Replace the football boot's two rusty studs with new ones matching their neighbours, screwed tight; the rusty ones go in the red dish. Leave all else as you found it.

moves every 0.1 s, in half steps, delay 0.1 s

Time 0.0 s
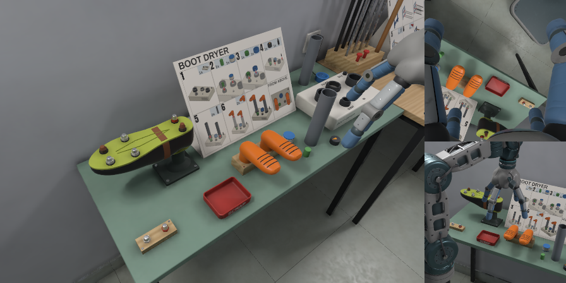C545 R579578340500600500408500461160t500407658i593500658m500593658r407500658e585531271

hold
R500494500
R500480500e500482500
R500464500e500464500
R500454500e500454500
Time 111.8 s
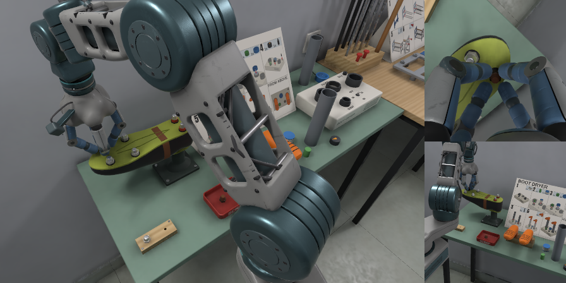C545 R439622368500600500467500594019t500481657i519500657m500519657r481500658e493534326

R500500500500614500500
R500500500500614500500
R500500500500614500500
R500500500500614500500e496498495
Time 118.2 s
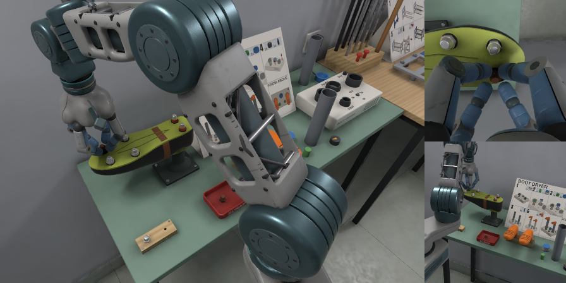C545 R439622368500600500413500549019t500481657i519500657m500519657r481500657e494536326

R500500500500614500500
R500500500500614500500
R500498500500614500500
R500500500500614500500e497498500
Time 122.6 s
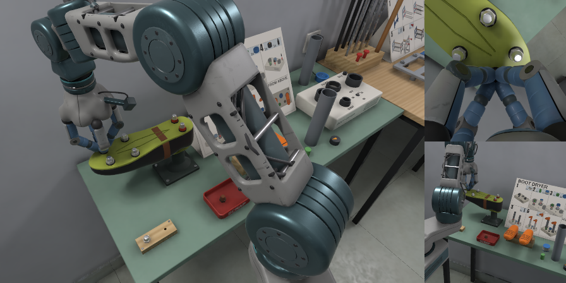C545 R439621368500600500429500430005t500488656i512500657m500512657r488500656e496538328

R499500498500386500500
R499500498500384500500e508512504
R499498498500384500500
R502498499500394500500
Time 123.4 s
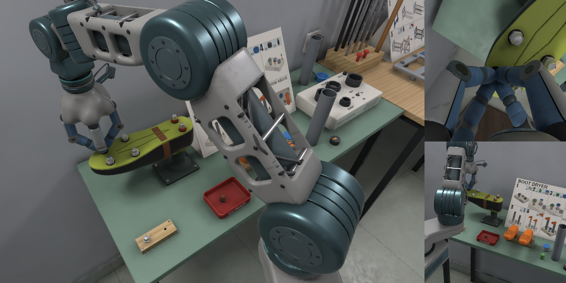C545 R439621368500600500545500411005t500488656i512500657m500512657r489500656e497540329

R500490500i491500495m499492496
R500486500m499492496
Rm499491496
hold
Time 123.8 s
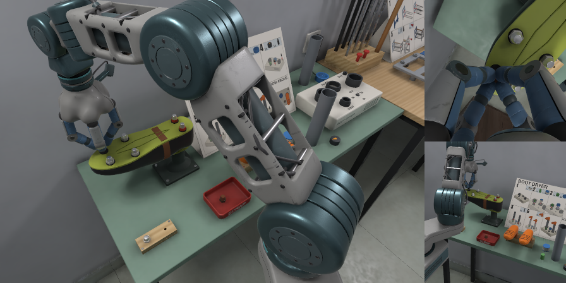C545 R439619368500600500544500410006t500488656i513500657m500513657r488500657e497539329

hold
hold
Rm499491495
hold
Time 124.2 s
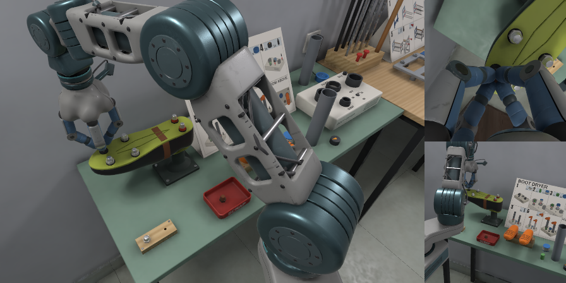C545 R439619368500600500544500410006t500488656i513500657m500513657r488500657e497539329

hold
R503482500500502500500m499491495
R510468500500508500500m499491495
R540466497500532500500m499491495
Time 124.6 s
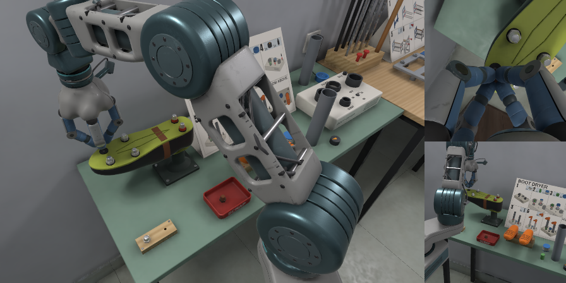C545 R440615368500600500540500408006t500488656i513500657m500513657r488500657e498538328

R572476493500558500500m499492495
R597486493500578500500t500505498i490499495m499491495r509499495
R606494491500588500500t500506497i488499494m499489495r511499494
R608500491499592498500t500507496i487499493m499488494r512499493
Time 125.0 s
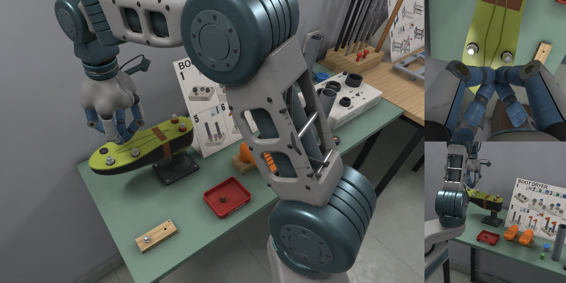C545 R458612367500600500491500400006t500488656i513500657m500513657r488500657e514530324

R610500493499592498500t500508496i486499492m499487493r513499493
R610500493499590498500i486499492m499487493r513499493
R611498492499590498500i486499492m499487493r513499493
R610498490499592498500i486499492m498487493
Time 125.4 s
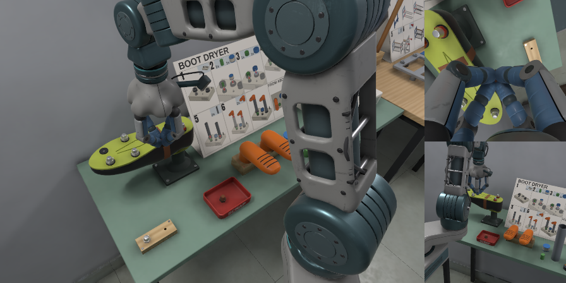C545 R481612365500600500431500427005t500489656i512500656m500513657r489500656e531524318

R608500491500592500500i486499492m498487493
R610502493499592498500i486499492m498487493r512499493e574490469
R607506493497590500500i486499492m498487493r512499493e567492473
R595530494497578500500i486499492m498487493
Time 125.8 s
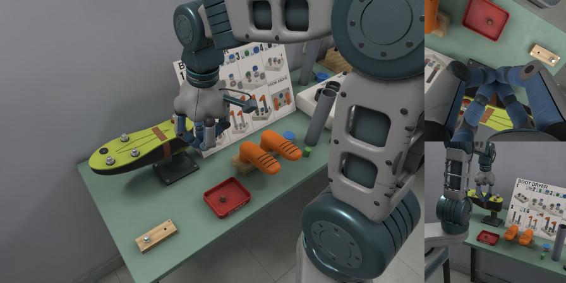C545 R504613363500600500401500486005t500489656i512500656m500513657r489500656e546521310

R574560495499562498500i486499492m498487493
R542588496499536498500i486499492m498487493
R517602500500514500500i486499492m498487493r512499493
R503604500i486499492m498487493r512499493
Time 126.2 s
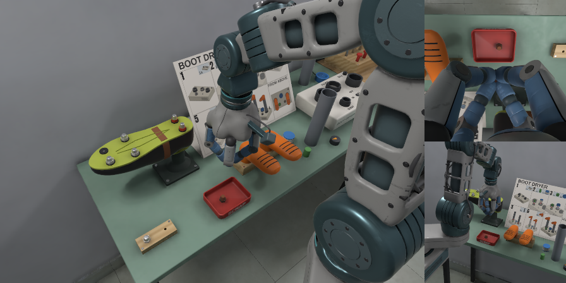C545 R515630362500600499401500517005t500489656i512500656m500513657r489500656e547522314

R500596500i486499492m498487493r512499493
R499578498m498487493r512499493
R499558498m498487493
R497530500m498487493
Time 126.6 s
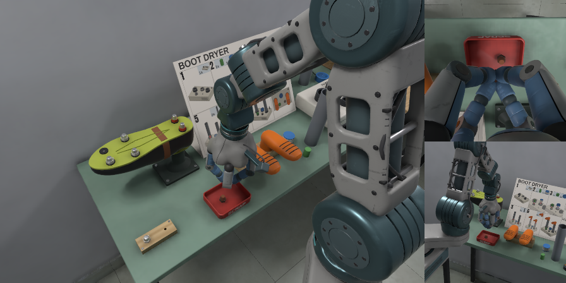C545 R515648362500600499401500516005t500489656i512500656m500513657r489500656e540526324

Rm498487493
R500500500t500506497i488499493m498489494r510499494
Rt500504498i491499495m498492496r508499496
Rm498492496
R502504503m498492496
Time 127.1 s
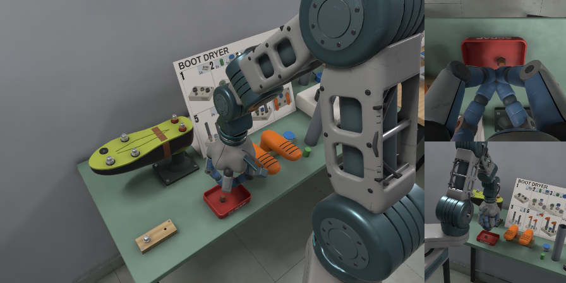C545 R515648362500600500401500516005t500488656i513500656m500513657r488500656e540526324

R509512508m498492496
R514524512m498492495
R518534514m498492495
R514542512m498491496
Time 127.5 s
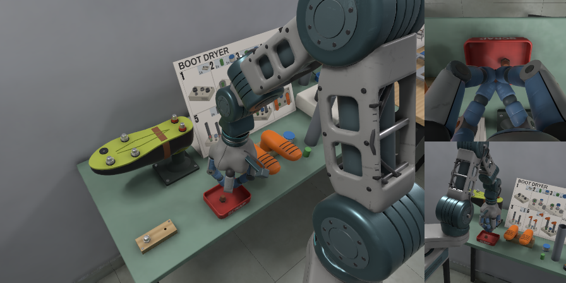C545 R517653364500600500401500516006t500488656i513500656m500513657r488500657e539529328

R506544505m498491496
R501538502t500506497i489499494m498490495r510499494
R500528500i487499493m498488494r511499494
R500516500i489499494m498490494r510499494
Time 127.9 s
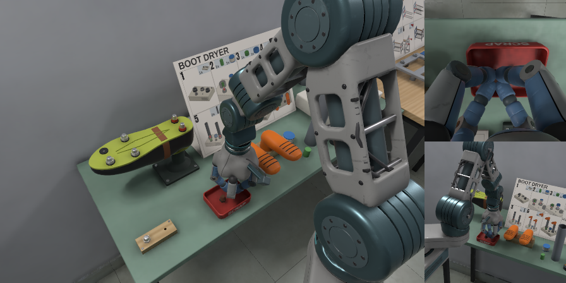C545 R518661365500600500401500516005t500488656i513500656m500513657r489500656e536533334

Rt500504498i491500495m498492496r508500496
Rm498492496
R500502500m498492496
Rm498492496
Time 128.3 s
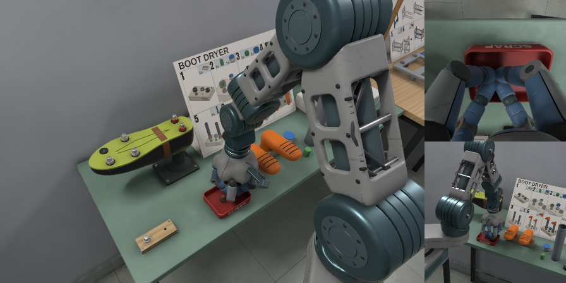C545 R518662365500600500401500516006t500488656i513500656m500513657r488500656e536533335

Rt500504498i493500496m498494497r507500496
Rt500501499i498500499m499498499r502500499
Rt500499500i501500500m500501500r499500500
Rt500497500i503500500m500503500r497500500
Rt500495500i505500500m500505500r495500500
Rt500488500i511500500m500511500r488500500
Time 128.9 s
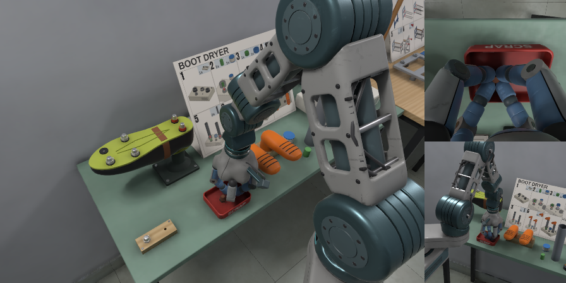C545 R518662365500600500401500516014t500484656i517500657m500517657r484500657e536533335

Rt500490501i509500501m500509500r490500501
Rt500494501
R500496500
R500480500
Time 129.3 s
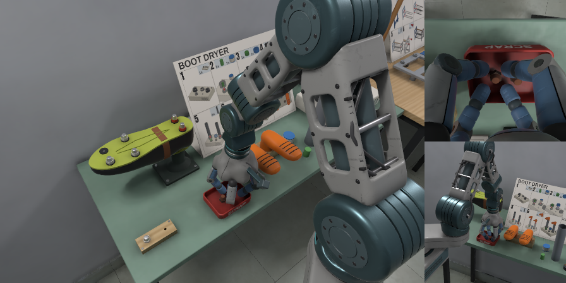C545 R518662365500600500401500516030t500476657i524500657m500524657r476500657e536533335

R496462498
R484446489
R469440478
R441460461500496500500
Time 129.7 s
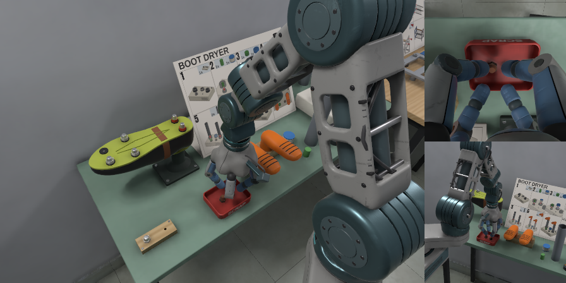C545 R515651363500600500401500516030t500476657i524500657m500525657r476500657e538528327

R419486445499494498500
R406500438499494498500e450500477
R405500436500496500500
R408500437500496500500
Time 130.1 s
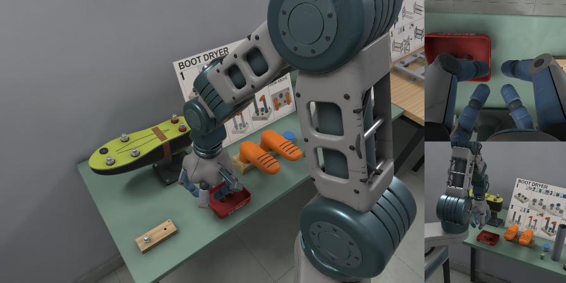C545 R497649351500600500401500513030t500476657i524500657m500525657r476500657e529527321

R405500439498494501500
R405500439498494501500
R409500438500494500500
R413504440500494500500
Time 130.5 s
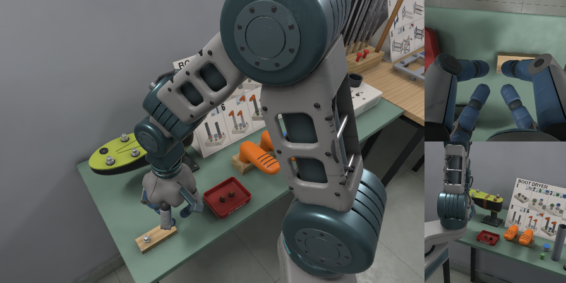C545 R477649338500600500400500508030t500476657i524500657m500525657r476500657e515527317

R422512449
R452526469
R480534487498498501500
R496526498
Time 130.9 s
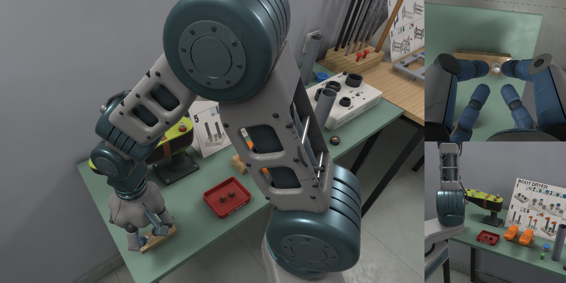C545 R466655330501600500400501506030t500476657i524500657m500525657r476500657e504530315

hold
R502500499501500502500
hold
R501500502
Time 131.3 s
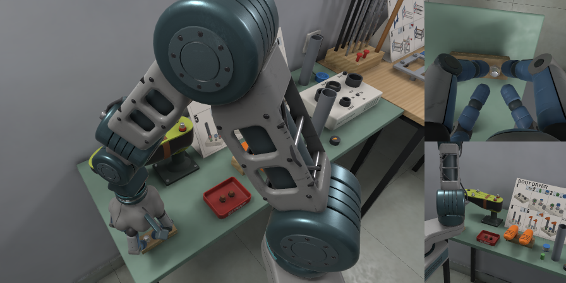C545 R466655330500600500400500506030t500476657i524500657m500525657r476500657e504531315

R501506502t500505500i495500500m500496500r505500500
R500516500
R502522499t500505500i495500500m500496500r505500500
R500518500t500505500i495500500m500496500r505500500
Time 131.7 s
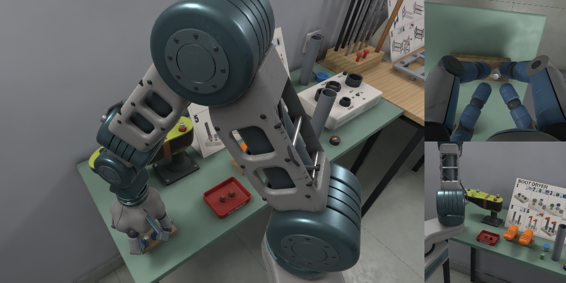C545 R466658330500600500400500506022t500480657i520500657m500521657r480500657e502532316

R501510502t500505500i495500500m500496500r505500500
R500504500t500505500i495500500m500496500r505500500
Rt500505500i495500500m500496500r505500500
Rt500505500i495500500m500496500r505500500
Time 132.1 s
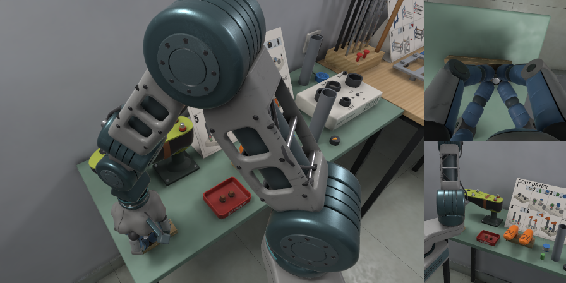C545 R466660330500600500400500506012t500486658i515500658m500517657r485500658e501533317

Rt500499500i500500499m500496501r500500499
Rt500502498i497500498m500498499r504500498
Rt500506497i492500496m500494497r508500496
Rt500507497i491500496m500494496r509500496
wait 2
R500500500m500494497
R500498500
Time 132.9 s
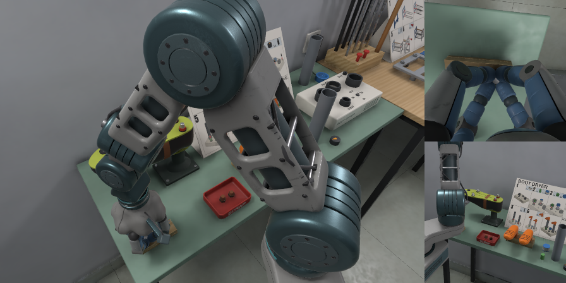C545 R466660330500600500400500506008t500488657i513500657m500515657r487500657e501533317

R500494500
R500490500
R500482500
R500470500500498500500
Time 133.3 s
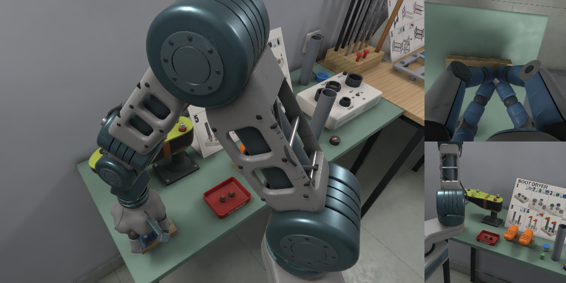C545 R466657330500600500400500506007t500488657i513500657m500515657r487500657e502532316

R498450501500486500500
R498428504500468500500
R496410505500450500500
R495400506499434498500
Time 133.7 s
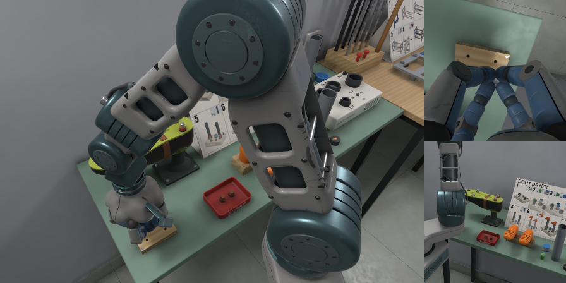C545 R465643331499600500401499485007t500488657i513500657m500515657r487500657e512526313

R493394508500424497500
R493392508502420499500
R488398517500416500500
R477408532499408498500
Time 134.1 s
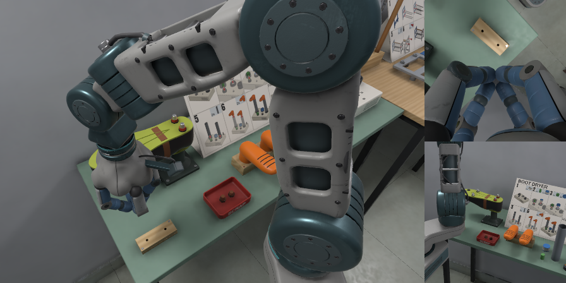C545 R463618334499600500431500428007t500488657i513500657m500515657r487500657e523522309

R462432553499402498500
R448464571500400497500
R439490585502402499500
R435502591500406500500
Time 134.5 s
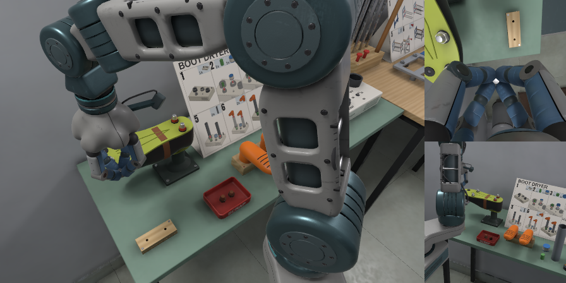C545 R454611347500600500487500401007t500488657i513500657m500515657r487500657e515525315

R439504588500410500500
R441504581501416502500
R447504569501428502500
R461504554501444502500
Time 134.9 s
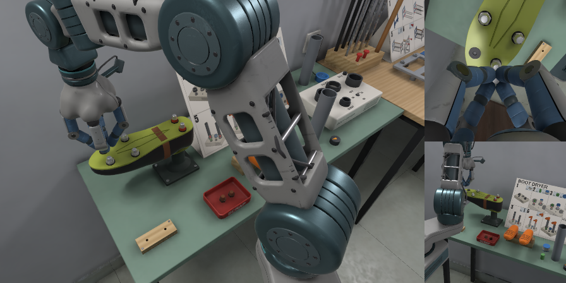C545 R442612364501600499545499411007t500488657i513500657m500515657r487500657e501534325

R476504535503464500500
R489502516
hold
R500500500501500502500
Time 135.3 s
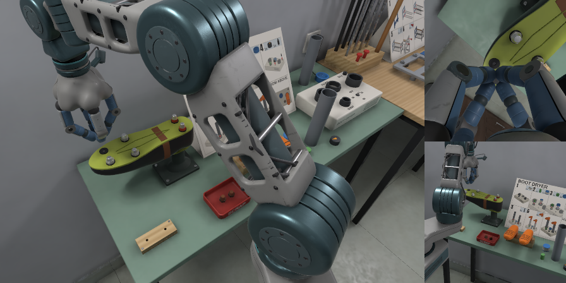C545 R439612369501600500558500419007t500488657i513500657m500515657r487500657e497537327

R500500500
hold
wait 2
R500510500
R499522498
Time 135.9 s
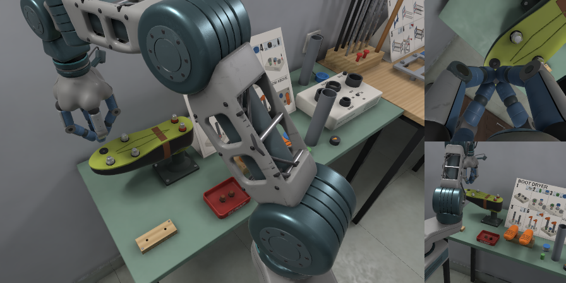C545 R439612369500600500559500419007t500488657i513500657m500515657r487500657e497537327

R499532498
R500534500e500514507
R500528500
R500520500
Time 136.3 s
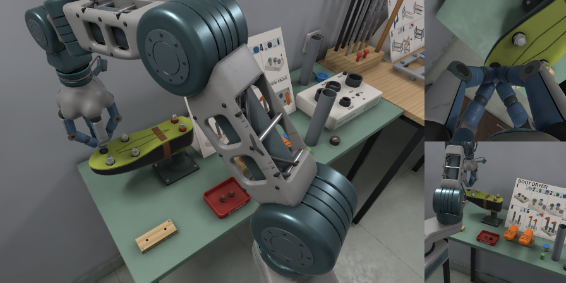C545 R439619368500600500559500419007t500488657i513500657m500515657r487500657e497539328

R500514500
R500510500
R500506500
R502506499500508500500i492499496m500494496r508499496
